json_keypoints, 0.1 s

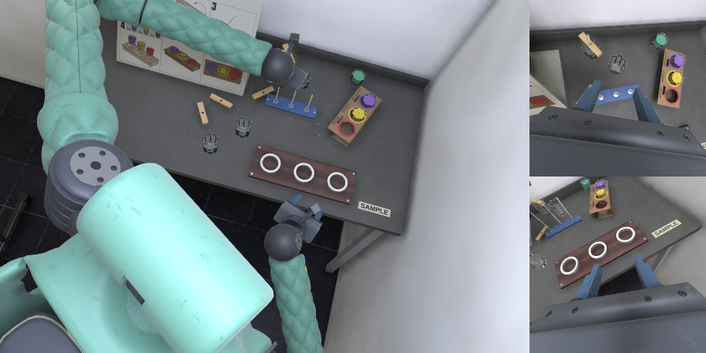R 514 47 122, 76 21 -62, 27 -96 0, 58. L 731 364 166, 56 11 -82, 23 -97 3, 58. Base. Camera 61 -101 1349, 31 22 -93, 76 -65 10
{"right": {"points": [422.7, 21.0, 195.6, 503.2, 84.1, 121.7, 524.1, 9.3, 121.6]}, "left": {"points": [664.7, 351.2, 265.3, 740.3, 326.2, 167.5, 722.6, 401.9, 165.3]}, "base": [0.0, 0.0, 0.000]}

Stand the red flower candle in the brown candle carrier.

{"right": {"points": [422.6, 21.2, 195.9, 503.0, 84.2, 121.9, 523.9, 9.4, 121.7]}, "left": {"points": [623.9, 382.8, 268.7, 699.3, 364.2, 169.4, 675.7, 438.2, 168.0]}}
